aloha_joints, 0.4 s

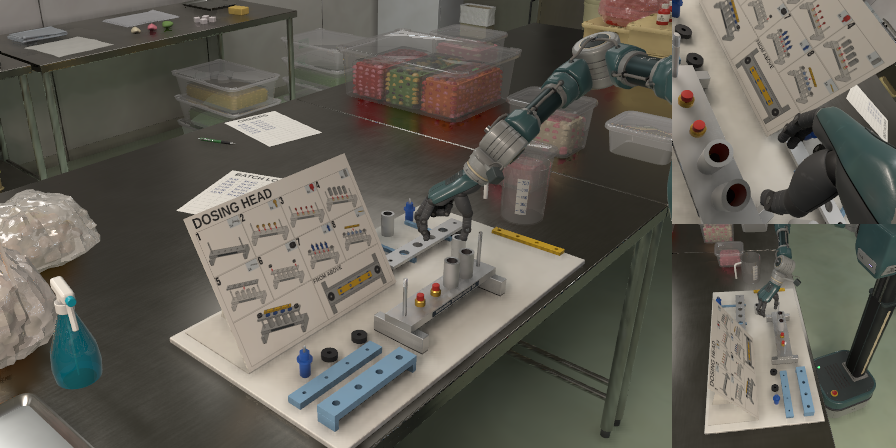R joints 86 46 -110 115 41 -51 70, 516 -70 144, -1 1 -100, 94 34 -1, 60, tips 16 9 124, 23 84 126, 7 84 125, -10 41 65, -22 39 59. Torso joints 776. Base. Camera 63 1232 861, 43 -78 -45, -88 -47 -1
[1.501, 0.805, -1.924, 2.006, 0.712, -0.898, 1.223, 0.62, 0.016, 0.009, 0.124, 0.023, 0.084, 0.126, 0.007, 0.084, 0.125, -0.010, 0.041, 0.065, -0.022, 0.039, 0.059, 0.776, 0.000, 0.000, 0.000]

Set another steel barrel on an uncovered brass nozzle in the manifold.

[1.533, 1.000, -1.997, 1.925, 0.805, -0.685, 0.989, 0.62, 0.016, 0.010, 0.125, 0.023, 0.084, 0.126, 0.007, 0.084, 0.125, -0.010, 0.041, 0.065, -0.021, 0.039, 0.059, 0.775, 0.000, 0.000, 0.000]
